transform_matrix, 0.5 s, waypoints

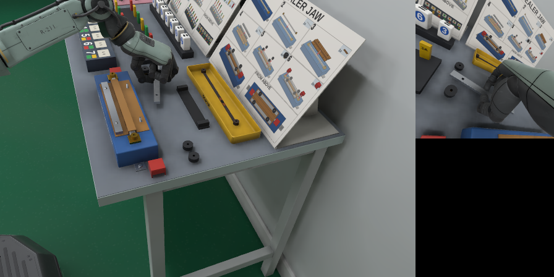R 701 56 814, 5 -2 -100, 90 -43 5, 3, tips 22 39 128, 24 69 130, 8 54 76, -13 51 68. Base. Camera 375 -690 1361, 42 60 -68, 86 -51 7
matrix: 0.434 0.900 0.047 0.701 0.901 -0.434 -0.023 0.056 0.000 0.052 -0.999 0.814; gripper: 0.003; thumb: 0.022 0.039 0.128; index: 0.024 0.069 0.130; middle: 0.008 0.054 0.076; ring: -0.013 0.051 0.068
base: 0.000 0.000 0.000

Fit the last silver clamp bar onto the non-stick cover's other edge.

matrix: 0.415 0.909 0.046 0.691 0.910 -0.414 -0.018 0.046 0.002 0.049 -0.999 0.864; gripper: 0.000; thumb: 0.023 0.046 0.125; index: 0.025 0.063 0.127; ring: -0.013 0.051 0.067
